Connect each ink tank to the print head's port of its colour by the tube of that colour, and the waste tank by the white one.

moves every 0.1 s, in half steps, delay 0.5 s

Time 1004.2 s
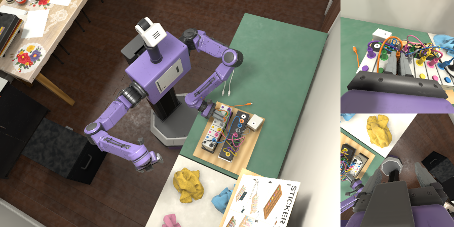C567 R423820313500600500408500460094e356799351 L516885391581539457453500412011e529814450

hold
hold
hold
L497500500
L486492508
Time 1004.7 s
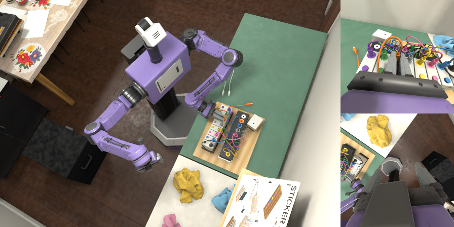C567 R423820313500600500409500460094e356799351 L515884391581539457453501412011e529814450

L471482516
L457472524
L451468526
L457472524
L468478519
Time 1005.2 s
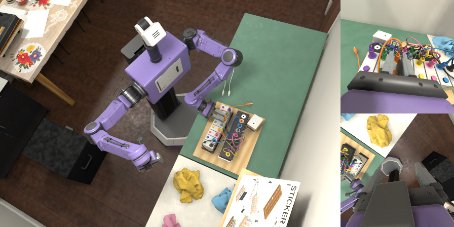C567 R423820314500600500409500460094e356799351 L515883391582537456453500412021e528813449

L481486512
hold
hold
hold
hold
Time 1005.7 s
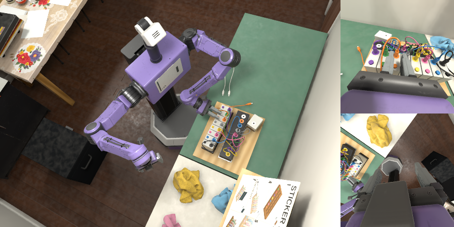C567 R423820314500600500409500460094e356799351 L507878395582537456452500412021e524808447

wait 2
L510474499504508499503
L523448498507520499500
L544426498513538496500
L562424497517556495500
L582440492521568494500
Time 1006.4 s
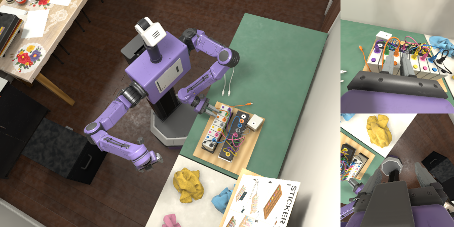C567 R423820314500600500409500460094e356799351 L506877396582537456453500412021e523807446

L595462488523574492500
L604486492524574494500
L605502501526574495500
L595514521528574496500
L582522542531574496500
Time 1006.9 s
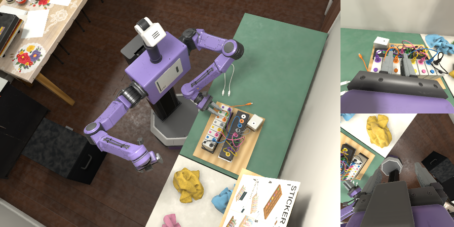C567 R422820313500600500409500460094e356799351 L514867395571540442434508426024e537803467

L564524558531574496500
L548524564533574494500
L536522562533572494500
L526522558534570493500
L522524553534568490500
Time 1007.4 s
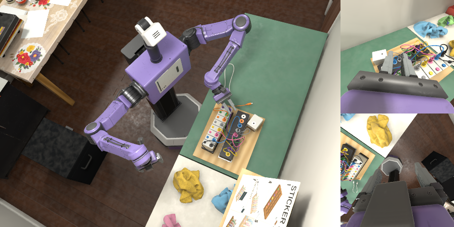C567 R423820314500600500409500460094e356799351 L531866395543550425410521462024e545812510

L519526550537568487500
L518530549539568486500
L516532547542568483500
L517534545543568482500
L518536540543566479500
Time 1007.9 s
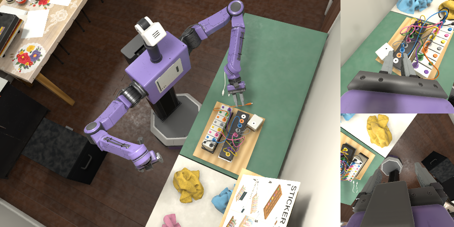C567 R423820314500600500409500460094e356799351 L540872408509568427405528515024e539814529

L523540536543564476500
L526542534544564473500
L528544531544562468500
L531544528544560465500
L532546525541558462500
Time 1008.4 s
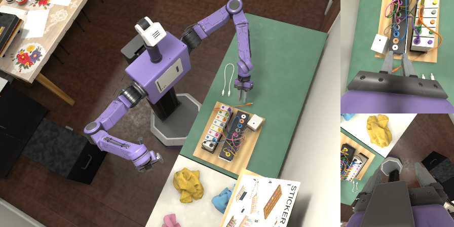C567 R423820314500600500409500460094e356799351 L544877416491583445421528555024e539809526

L530548524541556459500
L529550520539554456500
L528552515536552453500
L525562510532546455500
L520570504524540459500
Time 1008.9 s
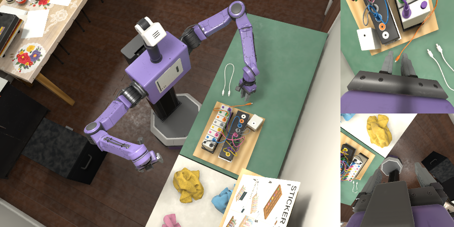C567 R423820314500600500409500460094e356799351 L549886422493597477458518589024e541801512

L514568501517526471500
L507558499
L504540499
L503526500500502497500
hold
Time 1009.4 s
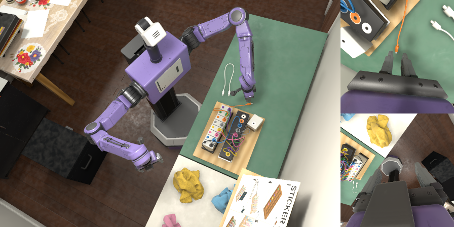C567 R423820314500600500409500460094e356799351 L554895425515599497490504599024e540795495

L500508500
hold
hold
hold
hold
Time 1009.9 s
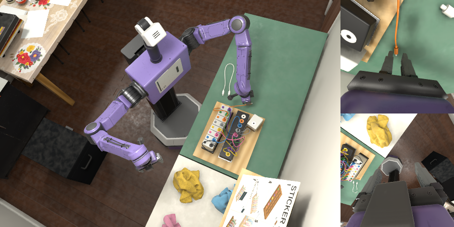C567 R423820314500600500409500460094e356799351 L556904425524597501499499600024e541797489

hold
Le508516514
Le520540533
Le529566549
Le532582558
Le528590553
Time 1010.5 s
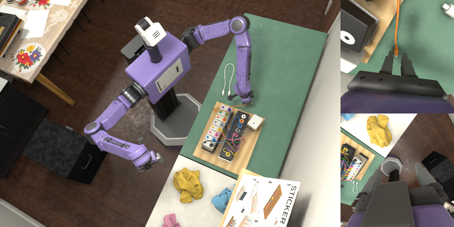C567 R423820314500600500409500460094e356799351 L555905425524597501499500600024e541797488

Le522592550
Le516590547
Le511590541
Le507588534
Re500498500 Le503584533
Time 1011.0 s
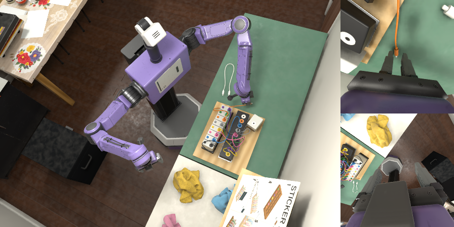C567 R423820314500600500409500460094e356799351 L555905425524597501499500600024e545808496

Le499580528
Le496576525
L501500501e495562518
Le495544513
hold
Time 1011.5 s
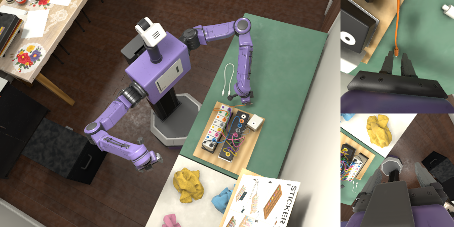C567 R423820314500600500408500460094e356799351 L555905425524597501499500600024e547824503

hold
hold
hold
hold
L501516499
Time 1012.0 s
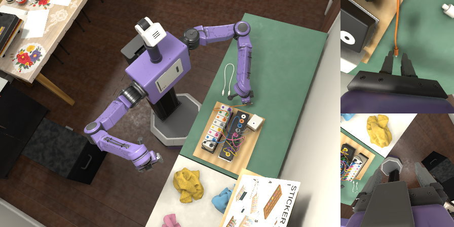C567 R423820314500600500409500460094e356799351 L555905425524597501499500600024e547835507

L503532497500502500500
L503546497
L504546496500504500500
L503538497
L501526499
L500516500
hold
